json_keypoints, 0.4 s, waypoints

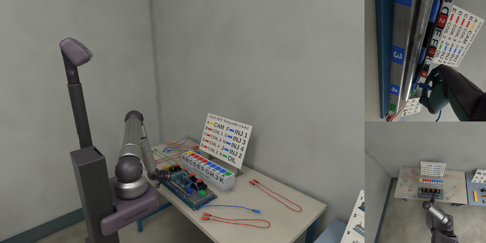R 461 85 90, 32 -85 -41, 94 33 4, 2, tips 17 34 106, 18 57 107, 6 45 63, -10 43 56, -22 42 51. Base. Camera -254 -831 903, 56 76 -32, 80 -60 -4
{"arm": {"points": [422.4, 187.3, 138.7, 450.8, 81.1, 89.5, 471.3, 88.4, 90.4], "thumb": [17.4, 34.2, 105.8], "index": [18.5, 57.4, 107.3], "middle": [6.4, 44.7, 62.8], "ring": [-10.0, 43.1, 55.8], "little": [-22.0, 41.7, 50.9]}, "base": [0.0, 0.0, 0.000]}

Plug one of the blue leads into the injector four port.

{"arm": {"points": [418.8, 185.2, 125.0, 449.9, 80.1, 75.3, 468.7, 86.8, 76.9], "thumb": [18.7, 46.4, 99.5], "index": [20.4, 46.5, 100.3], "ring": [-10.1, 43.4, 55.6], "little": [-21.6, 41.7, 51.0]}, "base": [0.1, 0.6, 0.000]}
